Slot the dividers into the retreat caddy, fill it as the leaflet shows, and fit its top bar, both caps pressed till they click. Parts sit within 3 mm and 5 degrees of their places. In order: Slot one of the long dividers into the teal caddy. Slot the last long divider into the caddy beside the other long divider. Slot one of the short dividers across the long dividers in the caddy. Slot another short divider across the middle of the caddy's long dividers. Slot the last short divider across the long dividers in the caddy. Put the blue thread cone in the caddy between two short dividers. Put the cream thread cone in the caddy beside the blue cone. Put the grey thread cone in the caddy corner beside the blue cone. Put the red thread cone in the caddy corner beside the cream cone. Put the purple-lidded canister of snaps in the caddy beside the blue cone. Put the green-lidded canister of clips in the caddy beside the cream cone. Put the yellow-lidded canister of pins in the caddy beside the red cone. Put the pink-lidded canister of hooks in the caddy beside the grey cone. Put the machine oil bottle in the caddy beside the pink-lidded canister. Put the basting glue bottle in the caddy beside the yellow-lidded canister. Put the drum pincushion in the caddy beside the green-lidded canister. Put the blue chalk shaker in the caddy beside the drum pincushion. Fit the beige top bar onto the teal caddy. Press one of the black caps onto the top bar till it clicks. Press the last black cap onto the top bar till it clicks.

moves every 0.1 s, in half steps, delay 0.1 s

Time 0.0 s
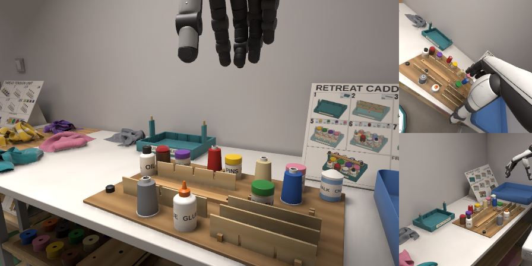C514 R503494343500600500541500591136t521485675i530648677m506649678r482650673l460647646e393408304

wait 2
Ri501500500m501500500r500485502l500497502
Ri503500500m502500500r501441491l502469509
Ri503500500m503500500r502417458l509424494
Rr503431425l510414454
Rr502470435l506447436
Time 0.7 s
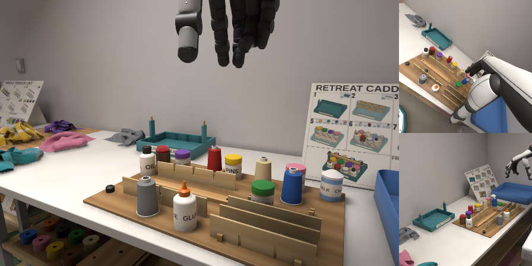C514 R503494342500600500541500591136t521485675i533648677m509649678r484562629l468568637e393408304

Rr501494467l501487452
Rr501500492l499502479
Rr501500497l501500495
Rl501500497 B502504500
Rl501500497 B509515500
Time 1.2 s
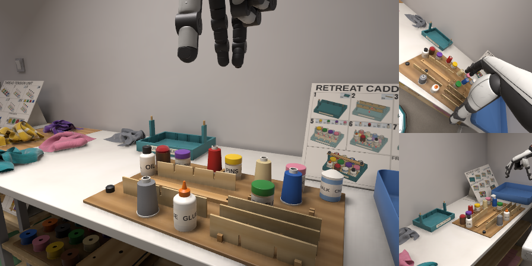C514 R503494343500600500541500591136t521484675i533648677m509649678r486557595l469554588e393408304

R497498503l501501498 B516529500
Rl501501499 B522540500
B525544500
B525543500
B520536500
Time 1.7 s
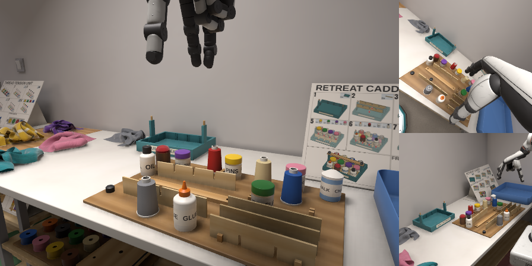C514 R490494360500600500541500591136t521484675i533648677m509649678r486557594l470556585e382408318

Ri501500500 B514525500
B506510500
hold
hold
hold
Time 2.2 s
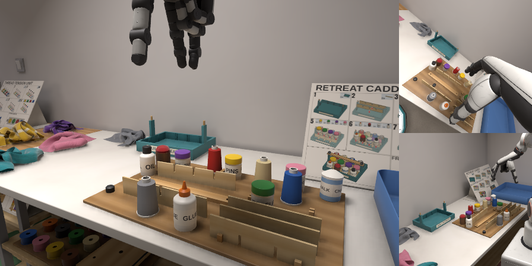C514 R484494367500600500541500591136t521484675i534648677m509649678r486557594l470556585e375408329

hold
R504512511t500503501i500494501m500497500
R508526521t500508501i500489501m500492500
R513538530t500512501i500486500m500488500
R513540533501500498500t500511500i500489500m500488500
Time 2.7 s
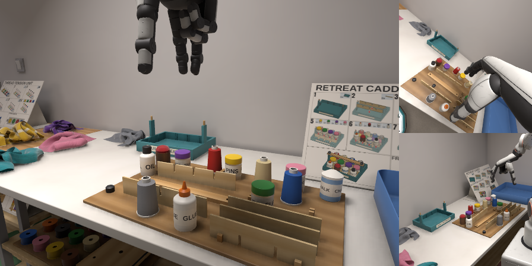C514 R486499371499600500541500591125t521493677i534636678m509641678r486557594l470556585e378408329

R514544535503502497500t500512500i500489500m500488500
R514544535t500513500i500487500m500488500
R515544534t500513500i500488500m500488500
R514544535503502497500t500512500i500488500m500488500
R514544535t500511500i500488500m500488500
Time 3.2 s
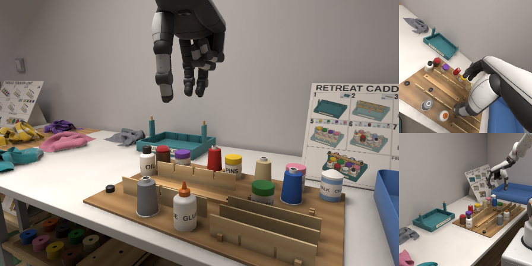C514 R490510380500600501542499591090t521510677i534619678m509623678r486557594l470556585e385409330

R513542535t500510500i500488500m500488500
R514544535503502497500t500510500i500488500m500488500
R514544535504502495500t500510500i500488500m500488500
R515544534t500509500i500488500m500488500
R515542534t500509500i500488500m500488500
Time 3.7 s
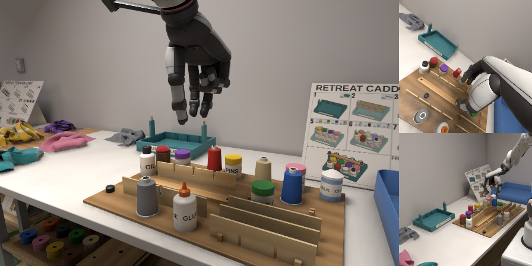C514 R494523389501600503543497590054t521527677i534599678m509604678r486557594l470556585e395411334

R514542535503502497500t500510500i500488500m500488500
R514544535t500510500i500494500m500488500
R514544535503502497500t500511500i500496500m500495500
R514544535504502495500t500507500
R514542535t500507498i499494498m500495498r500500499l500500498
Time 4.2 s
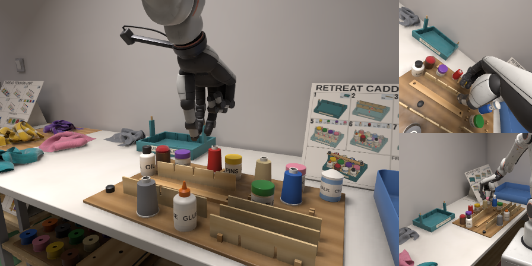C514 R499535399501600504544495589024t522542677i534587678m509588678r486557594l470556585e405414338

R515542534t500501500i500499500m500497500r499500500l500500499
R513536528t500501500i500499500m500499500
R509528524t501513497i499495499m500496498r500500498l500500498
R505512513t500501500i500501500m501500500r500500501l500500501
Rt500504499i500499499m500498499r500501500l501500500
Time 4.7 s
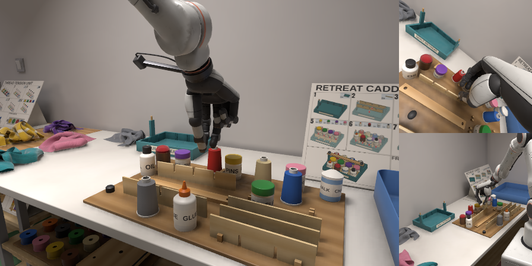C514 R503545407502600505544494589009t522552675i533581677m509583676r486557592l470556583e414419343

Rt499495502i501505501m500503502r500500502l500500501
Rm500502501
hold
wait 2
R496496498
hold
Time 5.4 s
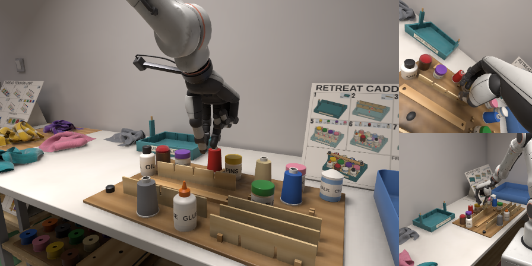C514 R503545407503600506545494589017t521547677i534586678m509586678r486557594l469556584e414419343

hold
hold
R499510497
R499522497
R499538497
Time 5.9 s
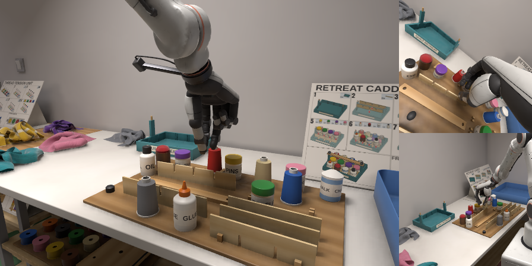C514 R502547407503600505545494589017t521547677i534586678m509586678r486557594l469556584e415420344

R498548499
R498552499
R498548499
R498538499
R498528499t500503500i500497500m500497500
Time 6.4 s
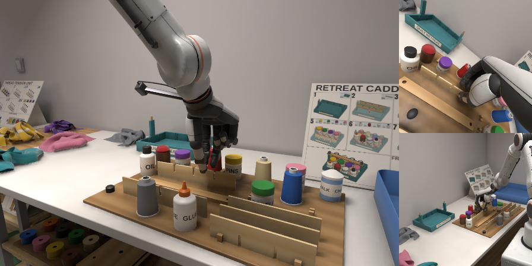C514 R502560407503600505545494589017t521547677i534586678m509586678r486557594l469556584e422425346

R498512499t500505500i500495500m500495500
R498504499t500505500i500495500m500495500
Rt500504500i500495500m500495500
Rt500504500i500495500m500495500
Rt500504500i500495500m500495500
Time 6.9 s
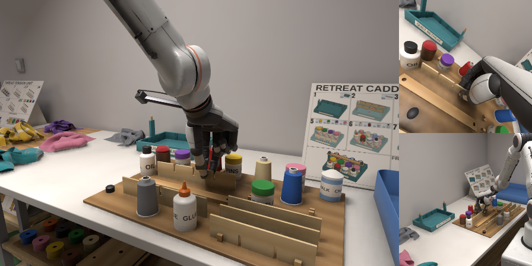C514 R503562407503600506545494589005t521553677i534580678m509579678r486557594l469556584e423426347

Rt500504500i500494500m500495500
Rt500505498i499498499m500498499r500500499l501500500
Rt501514495i498494497m499494496r500500496l501500497
Rt502524490i497491495m499491494l501501496
Rt503524490i497489495m499490494r500500496
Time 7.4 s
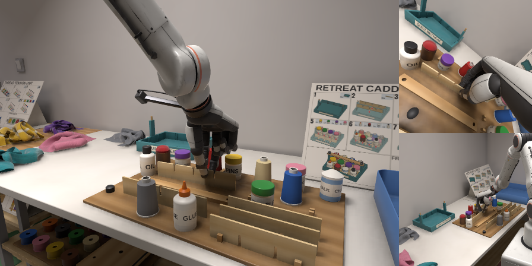C514 R503562407503600506545494589000t521556676i534576678m509576678r486557591l470556582e423426347

R498496499t503523491i497488495m499489494r500500496l501501496
R498486499r500500496
R498472499m499489495r500501496l501501497
R498456499r500501496l500501497
R498448499
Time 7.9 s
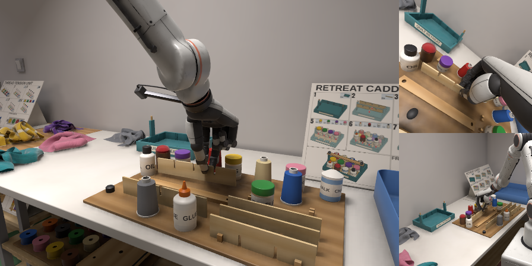C514 R503557407503600506545493589000t521557676i533576678m509576677r486557585l470558577e420423346

R498454499r500501496l500501497
R498468499
R498484499r499501497l500501497
hold
Rr499502499
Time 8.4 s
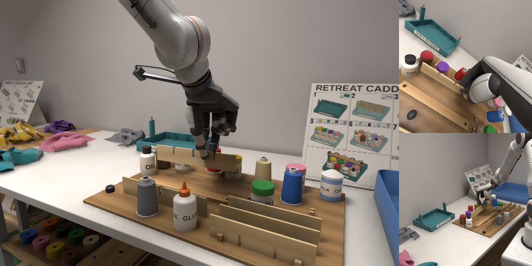C514 R502550407503600506545494589000t521557676i533576678m509576677r486559580l469559572e416421344

hold
R498494499
R498480504r500502499
R496462514
R492448540
R487444567
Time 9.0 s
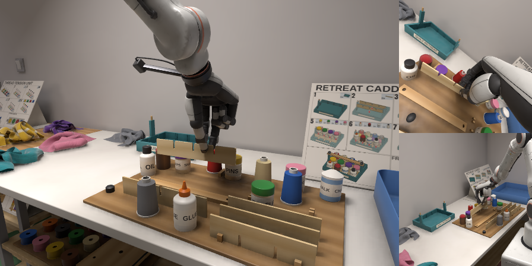C514 R502543411503600506545493589000t521557676i533576678m509576677r486561579l469559572e413419344

R483450589500502500500
R482460600
R482470604
R482476606503500499500
R482480604
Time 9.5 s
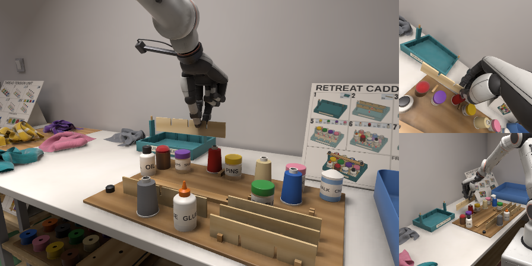C514 R498534437503600505546494589000t521557676i533576678m509576677r486561579l469559572e410420353

R482478606503502499500
R482480604
R482478606
R481478608505502498500
R482480606
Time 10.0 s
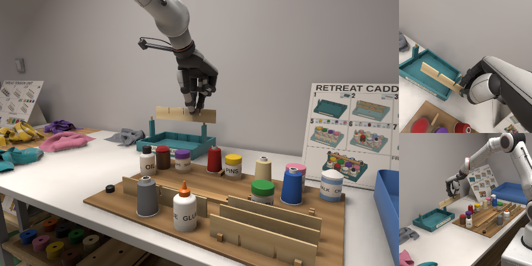C514 R494529464503600505546494588000t521557676i533576678m509576677r486561579l469559572e411424363

R482482606
R482486604
R482496600
R486508588
R489518561
